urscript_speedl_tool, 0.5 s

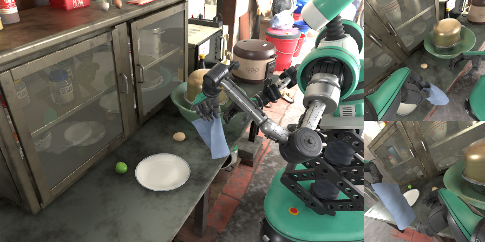R 220 686 1070, -43 47 -77, -87 1 49, 50, tips 15 14 124, 21 79 125, 4 80 126, -13 79 121, -28 82 109. L 118 577 942, 35 94 4, 61 -19 -77, 0, tips 16 -39 125, 22 -54 126, 3 -48 125, -12 -47 122, -27 -49 109. Camera 841, 0 54 84, 100 0 0

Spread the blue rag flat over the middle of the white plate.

speedl(in_tool([0.000, 0.000, 0.000, 0.00, 0.00, 0.00]), a=5) # right
rq_move(122) # right
set_thumb([0.000, 0.000, 0.000]) # right
set_index([0.000, 0.000, 0.000]) # right
set_middle([0.000, 0.000, 0.000]) # right
set_ring([0.000, 0.000, 0.000]) # right
set_little([0.000, 0.000, 0.000]) # right
speedl(in_tool([-0.002, 0.001, -0.001, -0.19, -0.15, 0.65]), a=5) # left
rq_move(255) # left
set_thumb([0.000, 0.000, 0.000]) # left
set_index([0.000, 0.000, 0.000]) # left
set_middle([0.000, 0.000, 0.000]) # left
set_ring([0.000, 0.000, 0.000]) # left
set_little([0.000, 0.000, 0.000]) # left
